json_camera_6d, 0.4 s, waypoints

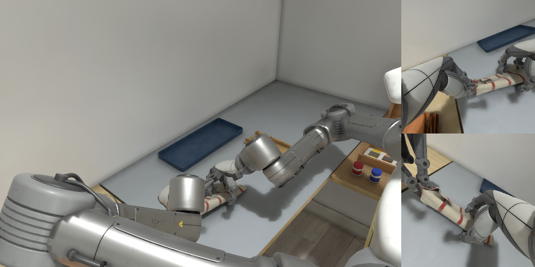R 62 193 1023, -5 89 46, -69 -36 62, 56, tips 13 15 134, 25 87 136, 7 87 135, -11 44 71. L -37 213 924, 28 66 70, 70 36 -62, 0, tips 17 -41 136, 26 -54 136, 7 -54 135, -11 -44 65. Base. Camera 747, -5 -84 -54
{"right": {"position": [0.062, 0.193, 1.023], "rotation": [-0.719, 0.284, -0.634, -0.693, -0.362, 0.624], "gripper": 0.056, "thumb": [0.013, 0.015, 0.134], "index": [0.025, 0.087, 0.136], "middle": [0.007, 0.087, 0.135], "ring": [-0.011, 0.044, 0.071]}, "left": {"position": [-0.037, 0.213, 0.924], "rotation": [0.658, -0.663, 0.357, 0.699, 0.361, -0.618], "gripper": 0.000, "thumb": [0.017, -0.041, 0.136], "index": [0.026, -0.054, 0.136], "middle": [0.007, -0.054, 0.135], "ring": [-0.011, -0.044, 0.065]}, "base": [0.000, 0.000, 0.000]}

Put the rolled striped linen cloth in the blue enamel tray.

{"right": {"position": [0.061, 0.204, 1.028], "rotation": [-0.719, 0.283, -0.634, -0.693, -0.362, 0.624], "gripper": 0.056, "thumb": [0.013, 0.015, 0.134], "index": [0.025, 0.087, 0.135], "middle": [0.007, 0.086, 0.135], "ring": [-0.011, 0.044, 0.071]}, "left": {"position": [-0.035, 0.193, 0.914], "rotation": [0.646, -0.688, 0.331, 0.699, 0.358, -0.620], "gripper": 0.000, "thumb": [0.019, -0.066, 0.127], "index": [0.023, -0.043, 0.131], "middle": [0.006, -0.046, 0.130], "ring": [-0.011, -0.045, 0.061]}, "base": [0.000, 0.000, 0.000]}
